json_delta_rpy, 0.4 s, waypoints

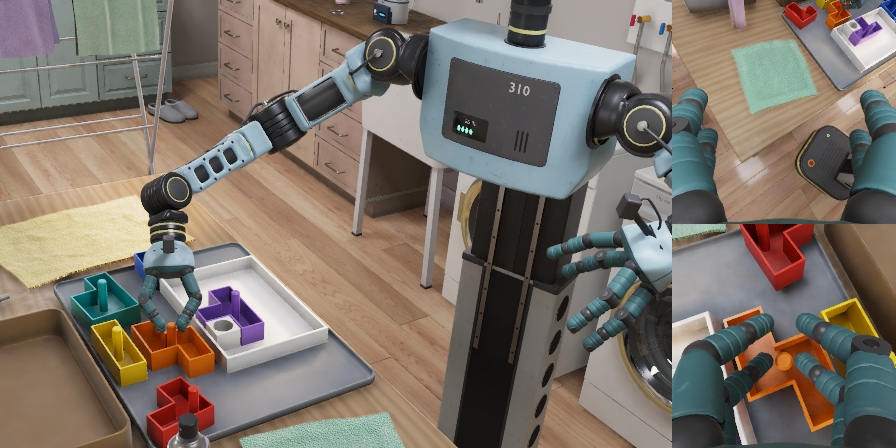R 554 -314 941, 45 52 -72, 75 -66 0, 16, tips 19 -15 131, 19 17 131, -19 17 131, -19 -17 131. L 452 290 1207, 34 -66 -67, -80 -58 16, 112, tips 19 66 131, 19 -66 131, -19 -66 131, -19 66 131. Base. Camera 1326 548 1719, -73 -52 -45, -60 79 6

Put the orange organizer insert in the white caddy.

{"right": {"position": {"x": 0.1, "y": -0.1, "z": -3.4}, "rotation": {"roll": -0.1, "pitch": 0.0, "yaw": 0.0}, "grip": 0.01, "thumb": {"thumb_x": 0.0, "thumb_y": 7.9, "thumb_z": 0.4}, "index": {"index_x": 0.0, "index_y": -7.9, "index_z": 0.0}, "middle": {"middle_x": 0.0, "middle_y": -3.3, "middle_z": -0.3}, "ring": {"ring_x": 0.0, "ring_y": 3.3, "ring_z": -0.3}}, "left": {"position": {"x": 0.0, "y": -0.1, "z": 0.0}, "rotation": {"roll": 0.0, "pitch": -0.1, "yaw": 0.0}}, "base": {"forward": 0.0, "left": -0.1, "turn_left": 0.0}}
